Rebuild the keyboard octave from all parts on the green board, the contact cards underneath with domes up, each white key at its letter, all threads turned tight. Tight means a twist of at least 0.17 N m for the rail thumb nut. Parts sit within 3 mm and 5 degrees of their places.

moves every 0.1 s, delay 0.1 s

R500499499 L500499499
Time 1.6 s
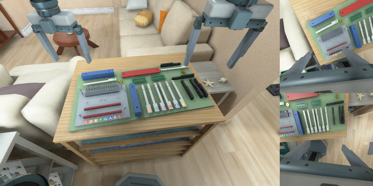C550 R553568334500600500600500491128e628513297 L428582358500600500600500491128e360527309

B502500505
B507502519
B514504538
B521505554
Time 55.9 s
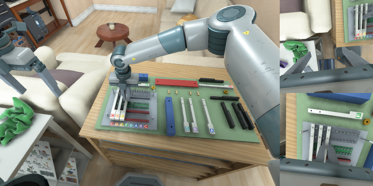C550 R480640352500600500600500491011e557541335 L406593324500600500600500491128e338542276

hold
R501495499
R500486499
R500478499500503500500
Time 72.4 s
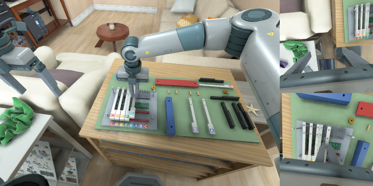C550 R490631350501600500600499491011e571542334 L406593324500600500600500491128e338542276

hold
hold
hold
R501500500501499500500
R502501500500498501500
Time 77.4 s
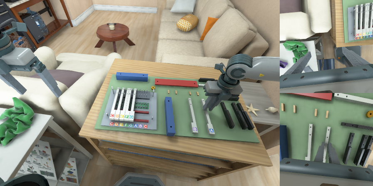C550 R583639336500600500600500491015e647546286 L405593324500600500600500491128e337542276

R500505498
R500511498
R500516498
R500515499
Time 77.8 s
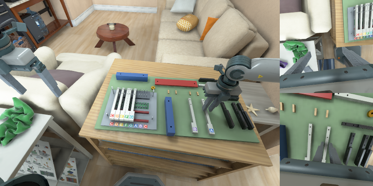C550 R583641336500600500600500491020e647546287 L405593324500600500600500491128e337542276

R500512499
hold
hold
hold
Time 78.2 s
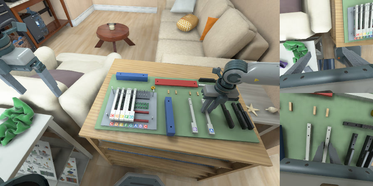C550 R583645336500600500600500491020e646549287 L405593324500600500600500491128e337542276

hold
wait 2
R501499499500500500489
hold
hold
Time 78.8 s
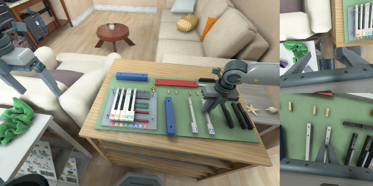C550 R583645336500600500600500491012e646549287 L405593324500600500600500491128e337542276

R500500499500500500497
R500496499
R499489499
R494477500
R487463501e494481506
R474453503e488475514
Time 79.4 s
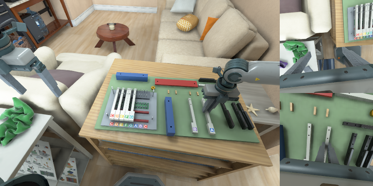C550 R582643336500600500600500491011e646548287 L405593324500600500600500491128e337542276

R460449506e477471526
R447456508e469474536
R439469509e460480544
R435482509e455485547
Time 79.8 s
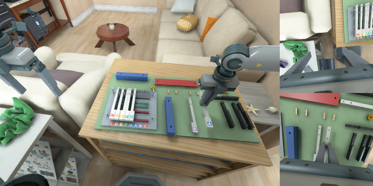C550 R572629338500600501600500491011e641540293 L405592324500600500600500491128e337542276

R433491509
R432496510
R431498510
R432499510e444499542
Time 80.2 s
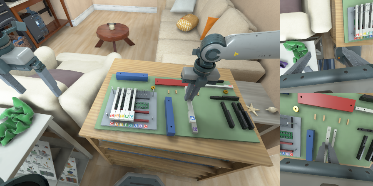C550 R553624341501600500600499491011e627535307 L405592324500600500600500491128e338542276

R431499509e442499539
R432500509e440500536
R432500509e438501533
R432500510e439501529
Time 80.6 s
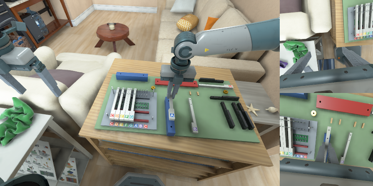C550 R532624344501600500600499491011e610535320 L405593324500600500600500491128e338542276

R432501510
R435505509
R439512508
R449516507
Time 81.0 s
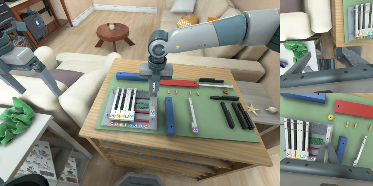C550 R511625348501600500600499491011e591535329 L406592324500600500600500491128e338542276

R462517505
R476513504
R487509501
R495505500
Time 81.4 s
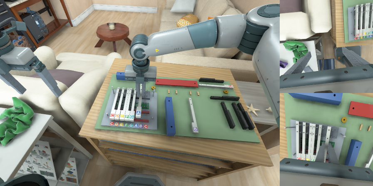C550 R498630350501600500600499491011e578540333 L406592324500600500600500491128e338542276

R499503499
R500503499
hold
R501502499
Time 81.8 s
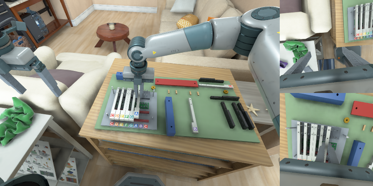C550 R496631350500600500600500491011e576541333 L406592324500600500600500491128e338542276

R501502499
hold
hold
hold
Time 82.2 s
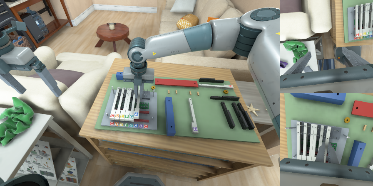C550 R496632350500600500600500491011e576542333 L406592324500600500600500491128e338542276

hold
R501500499
R501501499500499501500
R501503499
R501505499
R501508499
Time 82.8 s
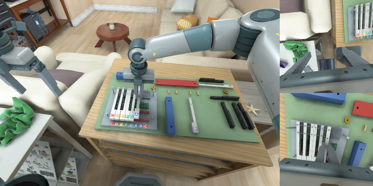C550 R496633350500600500600500492011e577542333 L406592324500600500600500491128e338542276

R501509499
R501511499
R501511499500501500500
R501512499
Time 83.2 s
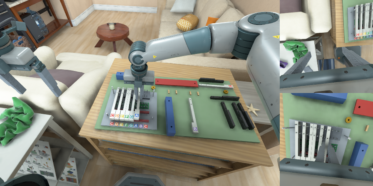C550 R496636350500600500600500492011e576544333 L406592324500600500600500491128e338542276

R500511499
R500508499
hold
hold
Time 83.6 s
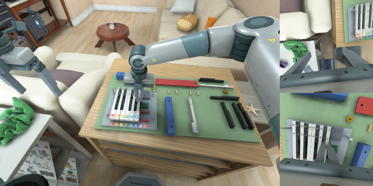C550 R496639350500600500600500491011e576546334 L406592324500600500600500491128e338542276

hold
R501500499500501500504
hold
R501495499e498495500
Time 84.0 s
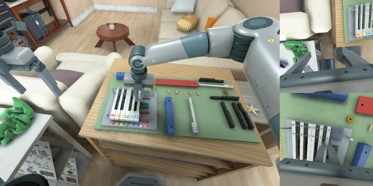C550 R496640350500600500600500491015e576547334 L406592324500600500600500491128e338542276

R501487499
R503479498
R506477497
R516480496
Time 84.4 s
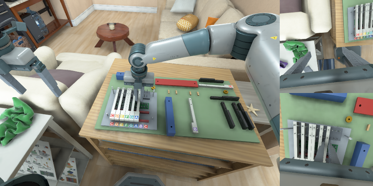C550 R497637350500600500600500490015e576545333 L406593324500600500600500491128e338542276

R530487493
R547493490
R561497488
R570499486e564495478
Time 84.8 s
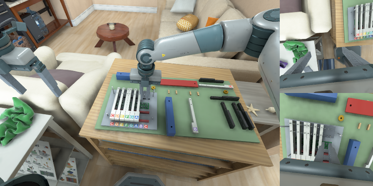C550 R506633348500600500600500490015e583541331 L406593324500600500600500491128e338542276

R574499485e565495474
R576499485e567496469
R576499484e567499465
R576500484e566500461
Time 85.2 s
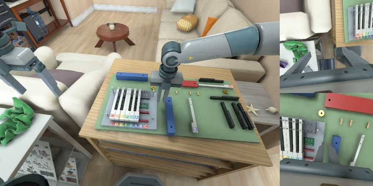C550 R527633345499600501600501490015e603540324 L406593324500600500600500491128e338542276

R576500485e563501458
R574504485e558503457
R571510486e554506456
R561516487
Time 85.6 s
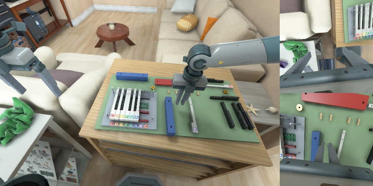C550 R550633340499600500600501490015e623540312 L405593324500600500600500491128e337542276

R547517490
R531514493
hold
R507504498
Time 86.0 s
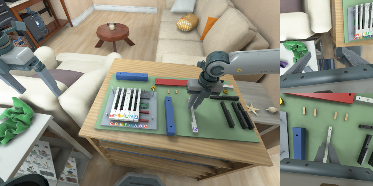C550 R564638337499600500600501490015e635542301 L405592324500600500600500491128e337542276

hold
hold
hold
R501502499500500500505
R501506499
